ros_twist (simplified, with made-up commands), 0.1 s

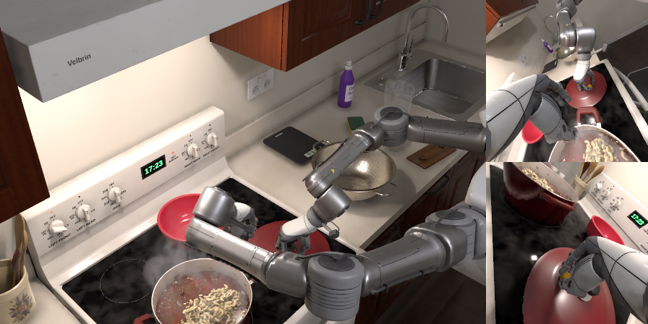R 499 287 47, 0 0 -100, 74 67 0, 8, tips 16 34 134, 25 56 134, 4 62 134, -11 47 60. L 514 485 245, 0 0 -100, -33 94 0, 56, tips 13 -15 134, 26 -87 135, 7 -87 135, -11 -43 71. Base. Camera -188 1194 1248, 56 -57 -60, -72 -69 -1

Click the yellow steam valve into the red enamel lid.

right_twist: {linear: {x: 0.001, y: 0.000, z: 0.039}, angular: {x: 0.00, y: 0.00, z: 0.00}}
right_gripper: {position: 0.000}
right_thumb: {thumb_x: 0.000, thumb_y: 0.000, thumb_z: 0.000}
right_index: {index_x: 0.000, index_y: 0.000, index_z: 0.000}
right_middle: {middle_x: 0.000, middle_y: 0.000, middle_z: 0.000}
right_ring: {ring_x: 0.000, ring_y: 0.000, ring_z: 0.000}
left_twist: {linear: {x: 0.000, y: 0.000, z: 0.000}, angular: {x: 0.00, y: 0.00, z: 0.00}}
left_gripper: {position: 0.056}
left_thumb: {thumb_x: 0.000, thumb_y: 0.000, thumb_z: 0.000}
left_index: {index_x: 0.000, index_y: 0.000, index_z: 0.000}
left_middle: {middle_x: 0.000, middle_y: 0.000, middle_z: 0.000}
left_ring: {ring_x: 0.000, ring_y: 0.000, ring_z: 0.000}
cmd_vel: {linear: {x: 0.000, y: 0.000}, angular: {z: 0.00}}
